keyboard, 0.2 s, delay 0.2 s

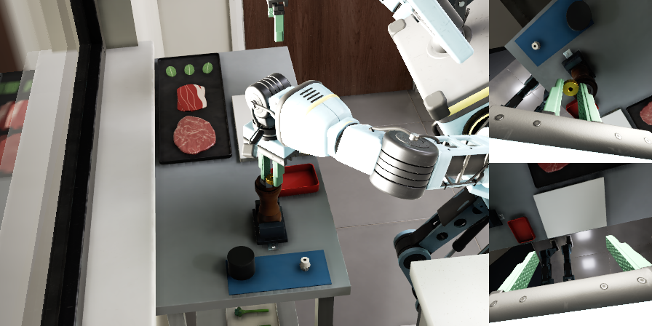R 30 917 1600, -1 100 -1, -10 0 100, 110. L 5 1039 1178, 0 100 1, -73 -1 68, 24. Camera 1235, -3 65 76, 100 5 0

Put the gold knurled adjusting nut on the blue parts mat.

L> d4 f38 s22 e8 x23
